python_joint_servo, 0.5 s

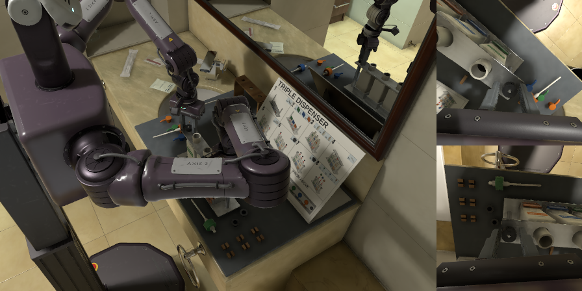R joints 97 37 -109 112 -74 -1 154, 416 -132 169, 0 0 -100, -18 98 0, 35. L joints 116 29 -133 115 -54 9 -154, 415 136 169, 0 0 -100, -58 82 0, 34. Torso joints 788. Base. Camera 31 -716 1080, 35 58 -73, 87 -50 1
right.servo_j([1.692, 0.647, -1.904, 1.963, -1.295, -0.012, 2.691])
right.gripper.move(0.035)
left.servo_j([2.023, 0.502, -2.316, 2.016, -0.945, 0.149, -2.686])
left.gripper.move(0.034)
torso.move(0.788)
base.move(0.000, 0.000, 0.000)

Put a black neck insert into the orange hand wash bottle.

right.servo_j([1.807, 0.678, -1.964, 2.028, -1.260, 0.042, 2.663])
left.servo_j([2.081, 0.534, -2.303, 2.056, -0.983, 0.169, -2.647])
torso.move(0.786)
